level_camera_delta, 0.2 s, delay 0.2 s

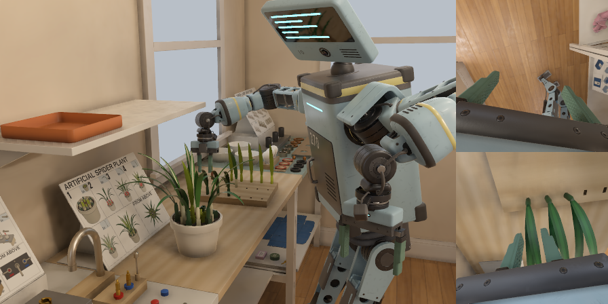R -106 538 1855, -2 99 -14, 98 0 -18, 31. L 291 459 886, 1 100 -2, -71 2 71, 110. Base. Camera 686, 0 24 97, 100 2 0

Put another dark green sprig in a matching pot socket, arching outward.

R500512498500500500500 L500500500 B500500500
